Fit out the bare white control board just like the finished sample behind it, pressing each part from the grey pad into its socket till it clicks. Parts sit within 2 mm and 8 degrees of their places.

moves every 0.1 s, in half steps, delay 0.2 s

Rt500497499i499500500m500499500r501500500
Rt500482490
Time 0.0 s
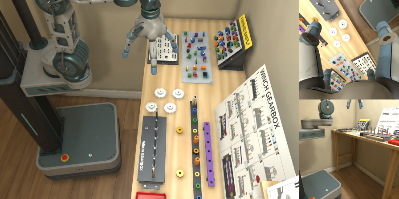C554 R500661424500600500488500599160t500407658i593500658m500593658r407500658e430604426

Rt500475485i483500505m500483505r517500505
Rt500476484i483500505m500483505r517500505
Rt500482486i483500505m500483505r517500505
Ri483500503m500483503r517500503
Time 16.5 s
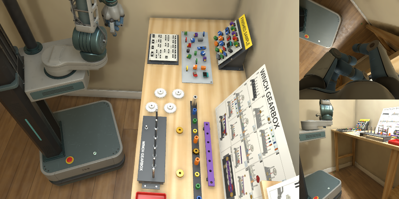C554 R455715521500600500600500493000t500513640i524500658m500479598r476500657e440609463

R500544500e500542500
R500548500e502544504
R500554500e503542507
R500548500e502540504
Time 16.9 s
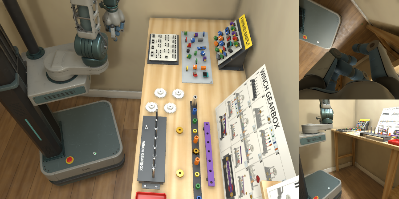C554 R455725521500600500600500493000t500513640i524500658m500479598r476500657e441617464

R500540500e499540498
R500540500e499542498
R500542500e500542500
R500542500e500540500
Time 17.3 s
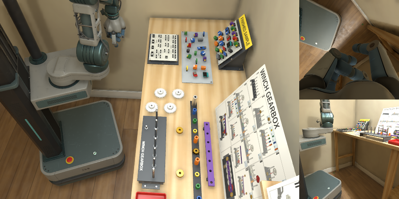C554 R455735521500600500600500493000t500513640i524500658m500479598r476500657e441626464

R500538500e499540498
R500540500e499542498
R500542500e500542500
R500542500e500542500
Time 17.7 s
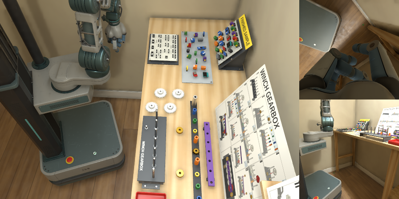C554 R455744521500600500600500493000t500513640i524500658m500479598r476500657e441635464

R500542500e500542500
R500540500e499542498
R500540500e499542498
R499542498e500542500
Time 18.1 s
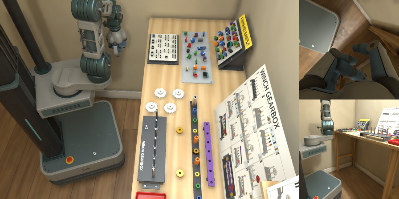C554 R455753521500600500600500493000t500513640i524500658m500479598r476500657e441645464

R499542498e500542500
R500540500e500542500
R500540500e500542500
R502542499e501542502
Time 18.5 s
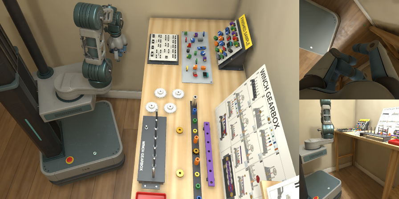C554 R455762521500600500600500493000t500513640i524500658m500479598r476500657e441654464

R502542499e500542500
R500540500e499542498
R498542501e500542500
R500542500e500542500
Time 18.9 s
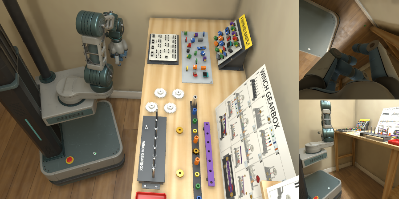C554 R455771521500600500600500493000t500513640i524500658m500479598r476500657e441663464

R500542500e500542500
R500542500e500542500
R500540500e500542500
R500540500e499542498
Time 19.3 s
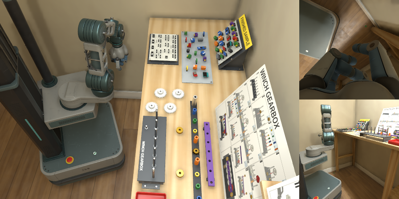C554 R455780521500600500600500493000t500513640i524500658m500479598r476500657e441672464

R500544500e500542500
R500544500e500542500
R500542500e500542500
R500542500e500542500
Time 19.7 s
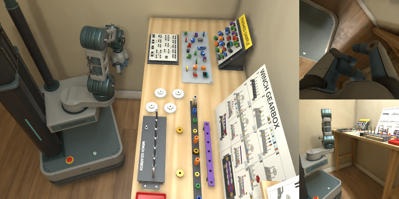C554 R455789521500600500600500493000t500513640i524500658m500479598r476500657e441681464

R500542500e500542500
R500540500e499542498
R500542500e500542500
R502542499e500542500
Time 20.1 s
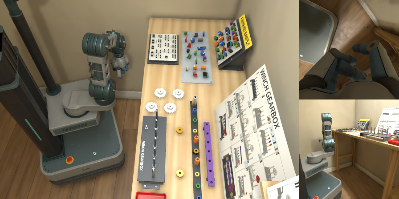C554 R455799521500600500600500493000t500513640i524500658m500479598r476500657e441690464

R502540499e501542497
R500534500e500542494
R500528500e499540492
R498524501e498530494
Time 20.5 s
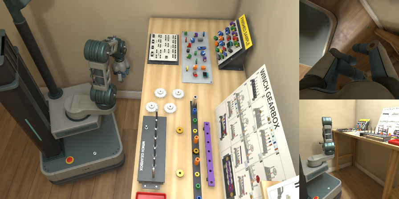C554 R455807521500600500600500493000t500513640i524500658m500479598r476500657e441700464

R500518500e500518500
R500510500e501508502
hold
hold
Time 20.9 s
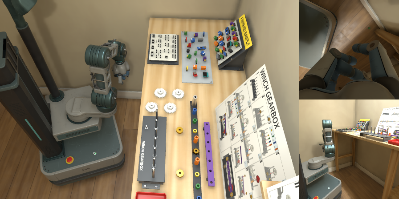C554 R455811521500600500600500493000t500513640i524500658m500479598r476500657e441704463

R499510503502494499500
R501522508504488500500
R502538516507478501500
R504552524509468501500
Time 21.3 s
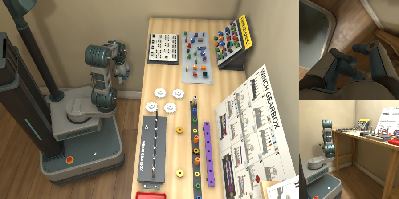C554 R455813521500600501600500498000t500513640i524500658m500479598r476500657e441704465

R502570532513460499500
R505584537516452498500
R506592541519444494500
R504596542520440492500
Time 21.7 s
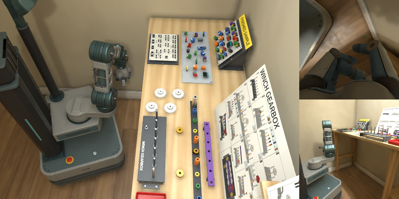C554 R456828528499600509596499527000t500513640i524500658m500479598r476500657e445708477

R505598539524438490500
R507598538525434487500
R508598536524434484500
R509598533523436482500
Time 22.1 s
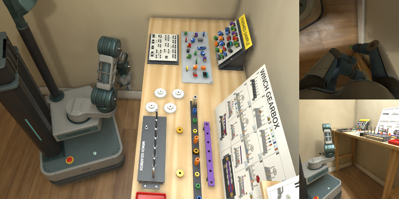C554 R457849537498597524574486566000t500513640i524500658m500479598r476500657e452719495

R512600530525438481500
R515600526524440479500
R520602522521446478500
R526602515519452479500
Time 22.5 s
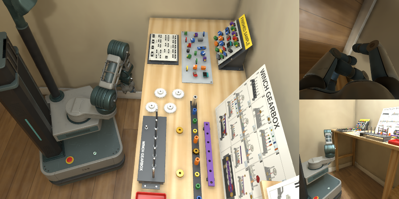C554 R459871545496593538533465588000t500513640i524500658m500479598r476500657e460739507

R534600510518460482500
R542596506515468485500
R553590502510478487500
R564582497507486491500
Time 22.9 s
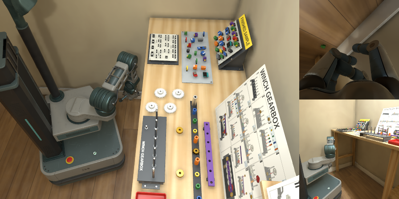C554 R466892547496588547500452588000t500513640i524500658m500479598r476500657e470764507

R570568492
R572552492502498499500
R569538493
R560530492
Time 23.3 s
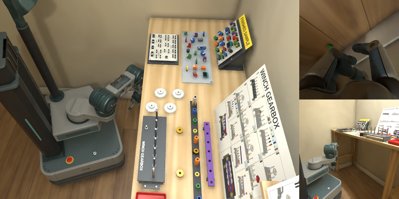C554 R480907547496587550492450586000t500513640i524500658m500479598r476500657e480781499

R547522493
R537518495
R524512496
R514506498
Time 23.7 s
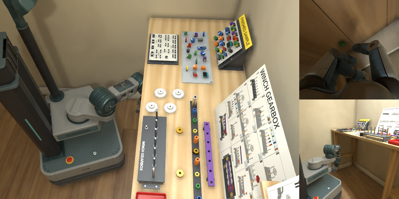C554 R491913545495587550492450586000t500513640i524500658m500479598r476500657e484789493

R508502499
hold
R500500500
hold
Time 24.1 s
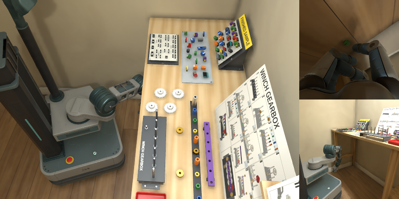C554 R493914545496587550492450586000t500513640i524500658m500479598r476500657e485790492

R499502503m500498499
R497510503
R496520506
R498532510
R500540511
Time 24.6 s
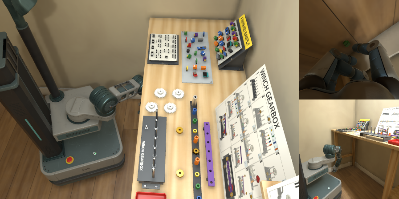C554 R493916546496587550492450586000t500513640i524500658m500479598r476500657e484792493

R498534512
R499524509
R500518506
R499512507
